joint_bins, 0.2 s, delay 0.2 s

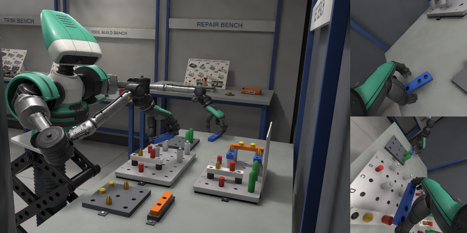R joints 74 36 -48 110 67 -79 -20, 541 -54 112, 32 -11 -94, 29 96 -1, 96, tips 15 -23 117, 22 118 117, 5 116 120, -12 110 120, -28 107 100. L joints 90 63 -77 66 90 -53 -11, 656 445 20, 0 1 -100, -98 21 0, 55, tips 15 -12 125, 24 -81 126, 6 -81 126, -10 -41 66, -21 -39 59. Torso joints 178. Base. Camera 953 -1227 504, -29 93 -24, 95 30 4

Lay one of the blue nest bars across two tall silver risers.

130 115 120 125 130 131 120 255 128 128 128 128 128 128 128 128 128 128 128 128 128 128 128 128 128 128 128 128 128 128 146 128 128 128 128 128 128 128 128 128 128 128 128 128 128 128 128 128 128 128
